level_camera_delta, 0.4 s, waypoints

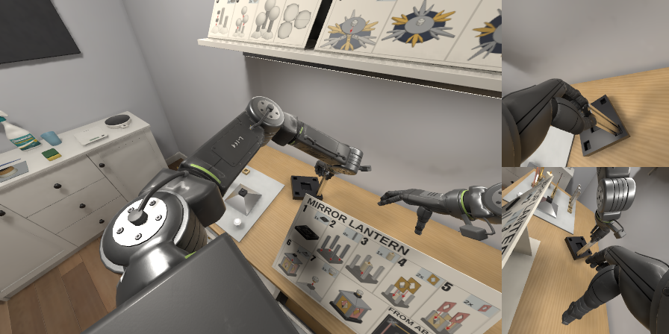R 411 421 242, 0 100 0, -45 0 89, 81, tips 13 -10 103, 18 89 104, 3 90 105, -11 90 102, -24 88 86. L 308 503 472, 7 100 3, 1 3 -100, 9, tips 14 -29 104, 17 -53 105, 3 -49 105, -10 -46 102, -23 -48 92. Base. Head 52 44. Camera 662, 0 69 72, 100 0 0

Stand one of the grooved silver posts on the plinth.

R500500500t500500500 L500505500500500500491t501489497i500512496m500500500r500500500l500500500 B500500500
